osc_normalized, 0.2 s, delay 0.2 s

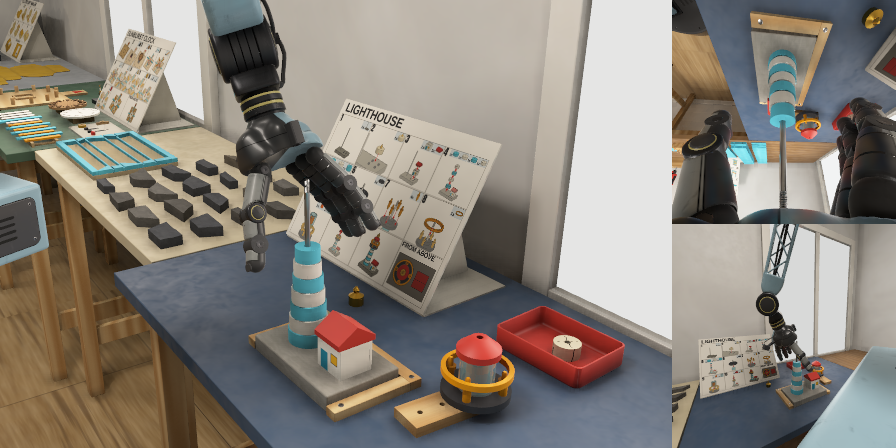R 468 -269 183, -11 -46 -88, 95 -30 4, 149, tips 0 -86 179, 30 95 177, 0 86 180, -30 93 177. Camera -281 -840 576, 76 53 -37, 57 -82 0

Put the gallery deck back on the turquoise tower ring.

[-0.002, -0.017, 0.018, 0.008, -0.011, 0.028, -1.00, 0.000, 0.032, 0.004, 0.000, -0.025, 0.000, 0.000, -0.020, -0.002, 0.000, -0.026, 0.003]
